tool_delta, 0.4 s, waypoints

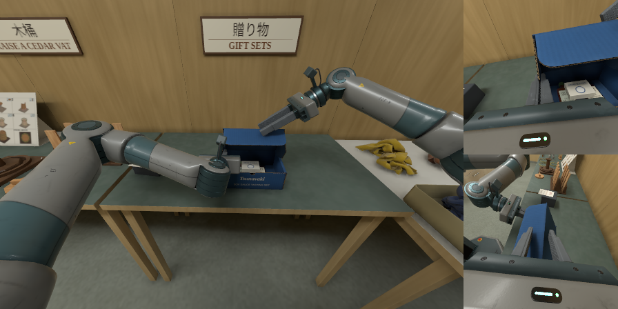R 111 226 511, -82 57 1, 2 0 100, 43. L -33 333 518, 4 32 95, 100 1 -5, 2. Base. Head 6 33. Camera 1293, 0 55 84, 100 0 0

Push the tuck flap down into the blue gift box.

R483506511499499500499 L500500500500500500498 B500500500 E499500
